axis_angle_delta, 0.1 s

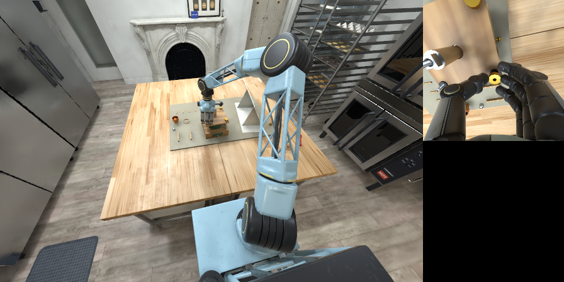R 771 43 1100, 0 1 -100, -96 27 0, 23, tips 0 -22 175, 30 17 177, 0 25 178, -30 17 177. Base. Camera 15 186 1792, 62 -14 -77, -22 -98 0

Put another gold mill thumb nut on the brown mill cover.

position: -0.1 -0.1 -0.5; gripper: 0.8; thumb: 0.0 0.2 0.0; index: 0.0 0.0 0.0; middle: 0.0 -0.5 -0.2; ring: 0.0 0.0 0.0
